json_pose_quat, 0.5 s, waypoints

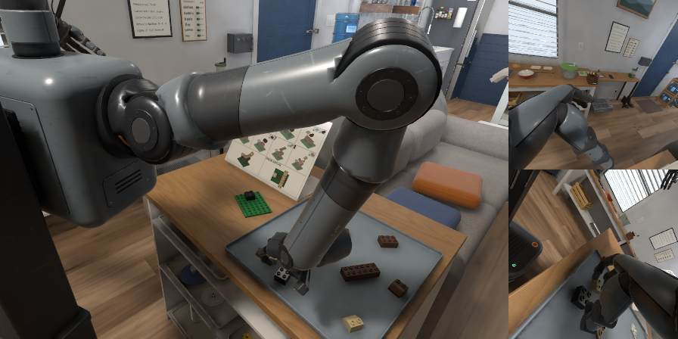R 264 -362 43, 32 -2 -95, 24 97 6, 27, tips 18 16 108, 27 76 109, 6 44 75, -13 40 67. L 440 350 467, 66 -33 -67, -41 -91 5, 96, tips 17 13 122, 29 -106 123, 6 -107 125, -18 -107 121. Base. Camera -263 -501 617, 81 34 -48, 41 -91 4
{"right": {"position": [0.264, -0.362, 0.043], "rotation": [0.162, 0.124, 0.979, 0.010], "gripper": 0.027, "thumb": [0.018, 0.016, 0.108], "index": [0.027, 0.076, 0.109], "middle": [0.006, 0.044, 0.075], "ring": [-0.013, 0.040, 0.067]}, "left": {"position": [0.440, 0.350, 0.467], "rotation": [0.106, 0.895, -0.183, 0.392], "gripper": 0.096, "thumb": [0.017, 0.013, 0.122], "index": [0.029, -0.106, 0.123], "middle": [0.006, -0.107, 0.125], "ring": [-0.018, -0.107, 0.121]}, "base": [0.000, 0.000, 0.000]}

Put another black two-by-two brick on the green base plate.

{"right": {"position": [0.270, -0.366, 0.026], "rotation": [0.159, 0.174, 0.972, 0.001], "gripper": 0.026, "thumb": [0.018, 0.018, 0.108], "index": [0.027, 0.074, 0.109], "middle": [0.006, 0.044, 0.074], "ring": [-0.013, 0.041, 0.067]}, "left": {"position": [0.440, 0.349, 0.467]}}
